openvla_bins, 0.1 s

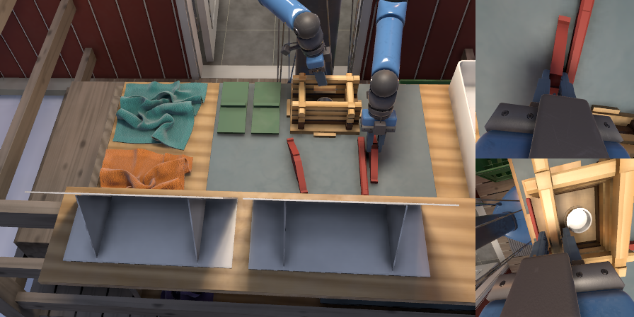R 269 -258 1664, 32 55 77, -7 83 -56, 29. L 412 -36 1575, 5 76 65, -99 -3 11, 20. Base. Camera 1366, -7 -56 -82

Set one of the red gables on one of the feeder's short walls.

128 126 125 128 128 128 79 128 125 125 128 128 128 0 128 128 128
